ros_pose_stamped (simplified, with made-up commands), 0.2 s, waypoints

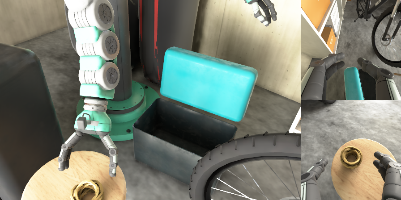R 599 -608 558, 37 -57 -73, -84 -55 0, 112, tips 0 -65 145, 12 64 147, -12 64 147. L 674 223 721, 70 1 -71, 2 -100 0, 30, tips 0 24 146, 12 -23 147, -12 -23 147. Camera 988 -799 1114, -52 57 -63, 74 67 0
right_pose: {position: {x: 0.5993, y: -0.6075, z: 0.5579}, orientation: {x: 0.819, y: -0.443, z: 0.320, w: 0.173}}
right_gripper: {position: 0.1124}
right_thumb: {thumb_x: 0.0000, thumb_y: -0.0654, thumb_z: 0.1452}
right_index: {index_x: 0.0115, index_y: 0.0641, index_z: 0.1469}
right_middle: {middle_x: -0.0115, middle_y: 0.0641, middle_z: 0.1469}
left_pose: {position: {x: 0.6739, y: 0.2232, z: 0.7214}, orientation: {x: -0.925, y: -0.009, z: -0.381, w: 0.003}}
left_gripper: {position: 0.0302}
left_thumb: {thumb_x: 0.0000, thumb_y: 0.0245, thumb_z: 0.1458}
left_index: {index_x: 0.0115, index_y: -0.0230, index_z: 0.1467}
left_middle: {middle_x: -0.0115, middle_y: -0.0228, middle_z: 0.1465}

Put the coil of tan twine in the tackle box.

right_pose: {position: {x: 0.6007, y: -0.6089, z: 0.5529}, orientation: {x: 0.820, y: -0.441, z: 0.320, w: 0.173}}
right_gripper: {position: 0.1070}
right_thumb: {thumb_x: 0.0000, thumb_y: -0.0594, thumb_z: 0.1462}
right_index: {index_x: 0.0115, index_y: 0.0621, index_z: 0.1469}
right_middle: {middle_x: -0.0115, middle_y: 0.0621, middle_z: 0.1469}
left_pose: {position: {x: 0.6739, y: 0.2231, z: 0.7215}, orientation: {x: -0.924, y: -0.009, z: -0.381, w: 0.003}}
left_gripper: {position: 0.0303}
left_index: {index_x: 0.0115, index_y: -0.0225, index_z: 0.1468}
left_middle: {middle_x: -0.0115, middle_y: -0.0231, middle_z: 0.1466}
